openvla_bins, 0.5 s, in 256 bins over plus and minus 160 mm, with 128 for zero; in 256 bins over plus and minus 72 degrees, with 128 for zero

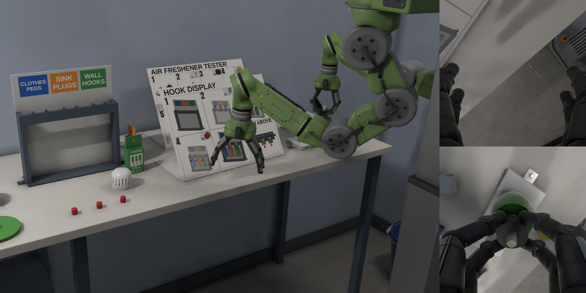R 395 -131 1894, -3 93 37, 91 18 -37, 14, tips 19 -15 145, 18 15 145, -18 14 145, -18 -15 145. L 53 51 1528, -7 90 43, 97 15 -17, 126, tips 18 74 147, 18 -74 147, -18 -74 147, -18 74 147. Base. Camera 691, 3 -93 -37

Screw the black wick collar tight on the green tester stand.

128 129 128 125 222 166 0 128 128 128 128 128 128 128 128 128 128 128 128 128 128 128 128 128 128 255 128 128 128 128 128 128 128 128 128 128 128 128 128 128 128
